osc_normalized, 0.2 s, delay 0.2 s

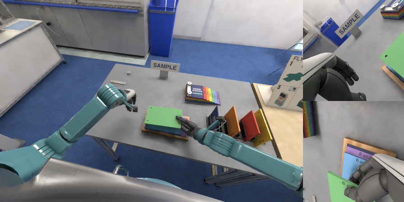R 432 -46 91, 53 85 1, 11 -5 -99, 0, tips 16 38 123, 21 54 123, 6 53 124. L 447 196 110, 0 0 -100, -100 1 0, 29, tips 15 -25 125, 21 -69 125, 4 -69 126. Base. Camera 105 16 636, 60 13 -79, 21 -98 0

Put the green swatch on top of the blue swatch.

[0.000, 0.002, -0.037, 0.000, 0.000, 0.000, 1.00, 0.000, 0.000, 0.000, 0.000, 0.000, 0.000, 0.000, 0.000, 0.000, 0.000, 0.000, 0.000, 0.000, 0.000, 0.000, 0.39, 0.000, 0.000, 0.000, 0.000, 0.000, 0.000, 0.000, 0.000, 0.000, 0.000, 0.000, 0.000]
